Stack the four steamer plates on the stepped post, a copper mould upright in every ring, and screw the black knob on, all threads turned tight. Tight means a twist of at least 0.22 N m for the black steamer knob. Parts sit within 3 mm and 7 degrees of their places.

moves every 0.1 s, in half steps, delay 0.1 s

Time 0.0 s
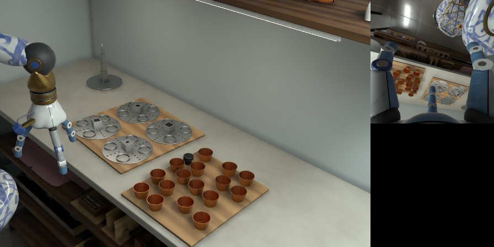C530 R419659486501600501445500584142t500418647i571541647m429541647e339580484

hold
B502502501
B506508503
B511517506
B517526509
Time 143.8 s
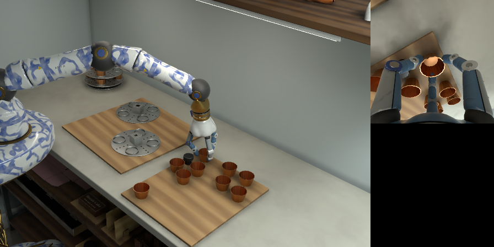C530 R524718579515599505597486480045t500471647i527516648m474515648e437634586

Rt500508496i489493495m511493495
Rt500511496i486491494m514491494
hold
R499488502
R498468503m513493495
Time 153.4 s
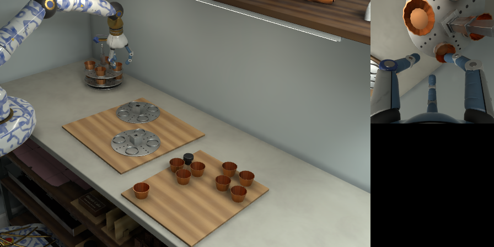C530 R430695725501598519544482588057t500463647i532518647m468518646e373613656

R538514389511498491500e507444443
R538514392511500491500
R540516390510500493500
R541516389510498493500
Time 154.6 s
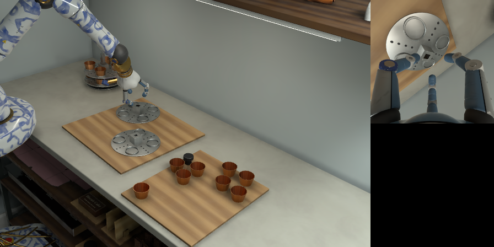C530 R455706658519588544535452581057t500463647i532518647m468518646e388594613

Re504504498
hold
hold
Rt500506500i499500500m501499500
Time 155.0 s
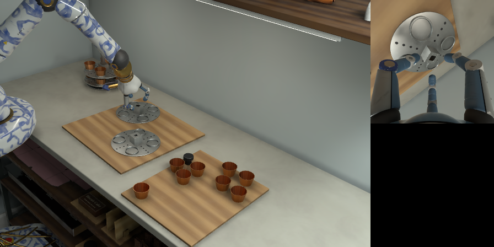C530 R456708656519588544535452581057t500463647i532518647m468518646e390595612

Rt500504502
Rt500504502
Rt500504501
Rt500507500
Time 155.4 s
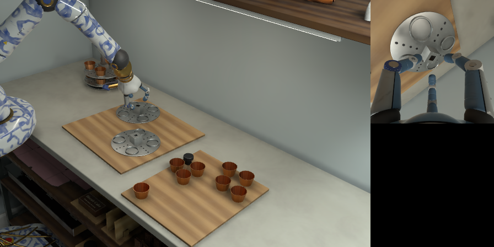C530 R456708656519588544535452581054t500467648i531518647m469518646e390595612

Rt500507499
Rt500508499
Rt500508499
Rt500507499
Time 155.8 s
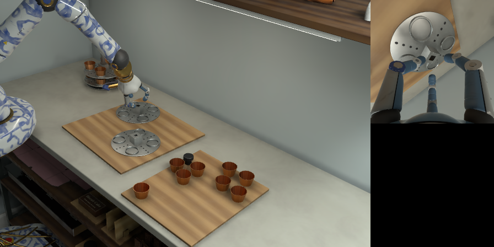C530 R456708656519588544535452581047t500477648i531518647m469518646e390595612

hold
hold
hold
R500516500
R499530502
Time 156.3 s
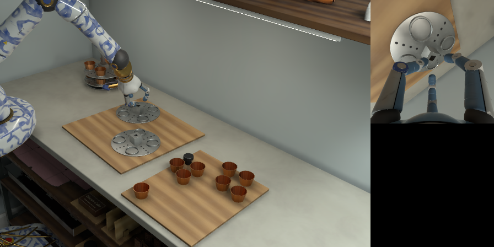C530 R456708656519588544535452581043t500482647i531518647m469518646e390595612

R500538503
R500536503
R503530507
R504522508
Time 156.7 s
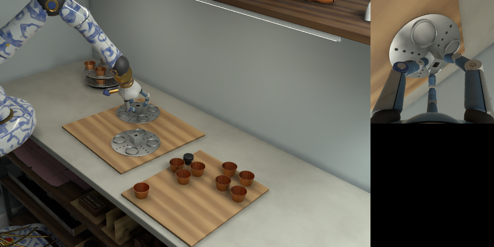C530 R456715657519588544535452581043t500482647i531518647m469518646e394599611

R504512505
hold
hold
hold
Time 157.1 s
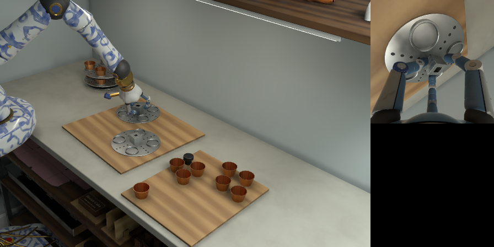C530 R457719658519588544535452581043t500482647i531518647m469518646e396601612

Rt500501500i495497500m505498500
Ri491494500m509495500
Rt500501500i490494500m510494500
Ri490494500m510494500
Rt500501500i494497500m501500500
